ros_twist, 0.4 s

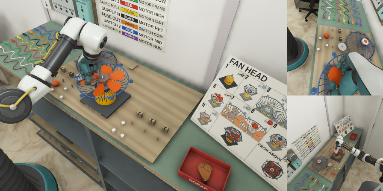R 435 -417 138, -36 -13 -92, 57 76 -33, 25, tips 17 21 106, 16 76 108, 6 45 63, -10 43 56, -22 42 51. Base. Camera -34 -890 731, 62 29 -72, 44 -90 1

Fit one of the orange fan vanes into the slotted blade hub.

twist: {linear: {x: 0.002, y: -0.002, z: -0.012}, angular: {x: 0.00, y: 0.00, z: 0.00}}
gripper: {position: 0.010}
thumb: {thumb_x: 0.000, thumb_y: 0.000, thumb_z: 0.000}
index: {index_x: 0.000, index_y: 0.000, index_z: 0.000}
middle: {middle_x: 0.000, middle_y: 0.000, middle_z: 0.000}
ring: {ring_x: 0.000, ring_y: 0.000, ring_z: 0.000}
little: {little_x: 0.000, little_y: 0.000, little_z: 0.000}
cmd_vel: {linear: {x: 0.000, y: 0.000}, angular: {z: 0.000}}
